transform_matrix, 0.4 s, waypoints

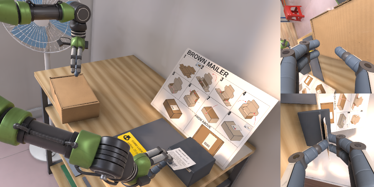R 383 -539 889, 90 -34 -26, 25 -9 96, 0, tips 0 -5 143, 12 7 146, -12 7 146. L 527 -35 917, -55 -47 -69, 52 45 -72, 30, tips 0 24 145, 12 -23 146, -12 -23 146. Base. Camera -99 -666 1433, 74 38 -56, 54 -83 15
right matrix: 0.353 0.246 0.903 0.383 0.936 -0.093 -0.341 -0.539 0.000 0.965 -0.263 0.889; gripper: 0.000; thumb: 0.000 -0.005 0.143; index: 0.012 0.007 0.146; middle: -0.012 0.007 0.146
left matrix: -0.655 0.523 -0.545 0.527 0.755 0.454 -0.472 -0.035 0.001 -0.721 -0.693 0.917; gripper: 0.030; thumb: 0.000 0.024 0.145; index: 0.012 -0.023 0.146; middle: -0.012 -0.023 0.146
base: 0.000 0.000 0.000

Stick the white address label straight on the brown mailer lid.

right matrix: 0.337 0.267 0.903 0.392 0.941 -0.116 -0.317 -0.522 0.020 0.957 -0.291 0.915; thumb: 0.000 0.005 0.139; index: 0.012 -0.004 0.141; middle: -0.012 -0.004 0.141
left matrix: -0.655 0.522 -0.545 0.528 0.755 0.455 -0.472 -0.036 0.001 -0.721 -0.693 0.917; thumb: 0.000 0.024 0.146
